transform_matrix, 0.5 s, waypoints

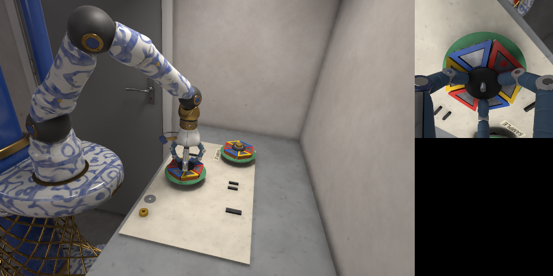R 433 165 65, 0 -5 -100, -21 98 -5, 48, tips 0 -33 136, 28 15 134, -28 15 135. Base. Camera 624 -524 561, -15 87 -47, 97 21 8
matrix: -0.977 -0.211 0.001 0.433 -0.211 0.976 -0.052 0.165 0.010 -0.051 -0.999 0.065; gripper: 0.048; thumb: 0.000 -0.033 0.136; index: 0.028 0.015 0.134; middle: -0.028 0.015 0.135
base: 0.000 0.000 0.000

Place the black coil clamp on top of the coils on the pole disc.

matrix: -0.978 -0.210 0.002 0.433 -0.210 0.976 -0.052 0.165 0.009 -0.051 -0.999 0.072; gripper: 0.052; thumb: 0.000 -0.035 0.139; index: 0.030 0.016 0.138; middle: -0.030 0.016 0.138
